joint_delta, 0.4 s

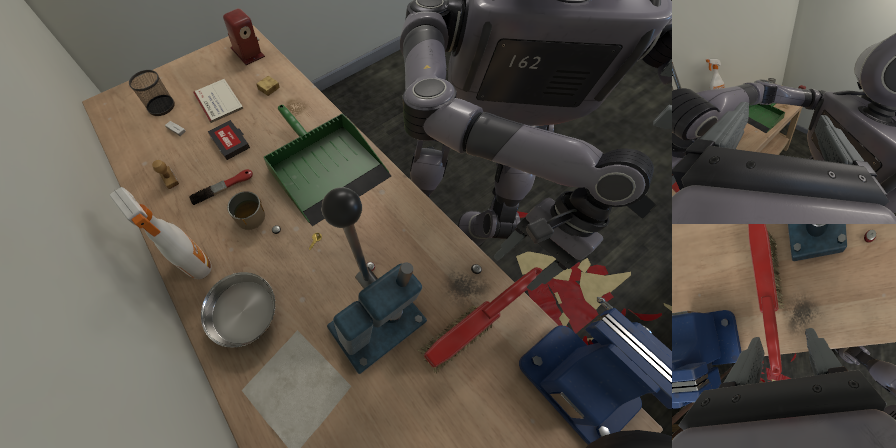R joints 95 1 -80 61 -111 104 99, 557 -44 128, 27 -22 -94, -68 -74 -2, 60. L joints 68 31 -28 99 -46 74 -33, 375 72 359, -30 -95 -7, -95 30 2, 94. Torso joints 336. Camera 811 -291 692, -45 -13 -88, -18 98 -6

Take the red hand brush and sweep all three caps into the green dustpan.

R500457489443496505497500 L499500500500500500499500
